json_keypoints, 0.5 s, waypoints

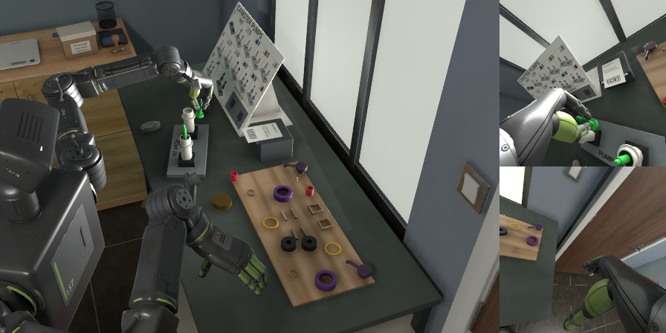R 426 -2 281, 0 0 -100, 100 0 0, 96, tips 15 -12 123, 21 106 124, 4 106 125, -13 107 122, -28 104 102. L 207 693 192, -10 7 -99, -64 -77 1, 2, tips 15 -37 124, 24 -54 126, 6 -55 125, -10 -42 56, -22 -41 51. Base. Camera 565 -705 1183, -11 75 -65, 99 15 0
{"right": {"points": [426.2, -1.6, 400.8, 367.9, -1.8, 280.9, 483.9, -1.8, 280.7], "thumb": [14.9, -12.0, 123.1], "index": [21.1, 105.6, 124.2], "middle": [3.9, 106.3, 125.3], "ring": [-12.6, 106.7, 121.6], "little": [-28.2, 104.3, 102.2]}, "left": {"points": [218.4, 685.1, 311.0, 199.7, 684.9, 192.0, 213.8, 702.1, 191.8], "thumb": [15.4, -37.2, 123.8], "index": [24.5, -53.6, 125.6], "middle": [6.5, -55.5, 125.4], "ring": [-10.4, -42.3, 56.1], "little": [-21.9, -41.4, 50.7]}, "base": [0.0, 0.0, 0.000]}

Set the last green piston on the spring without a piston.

{"right": {"points": [426.5, -1.5, 400.7, 368.4, -1.6, 280.7, 484.4, -1.6, 280.6]}, "left": {"points": [163.6, 750.1, 286.6, 144.0, 753.4, 167.8, 156.7, 768.8, 167.8], "thumb": [16.4, -47.4, 120.9], "index": [22.8, -47.9, 123.6], "middle": [6.0, -49.4, 122.6], "ring": [-10.6, -42.5, 55.9], "little": [-21.2, -40.6, 51.3]}, "base": [-0.1, 0.0, 0.000]}
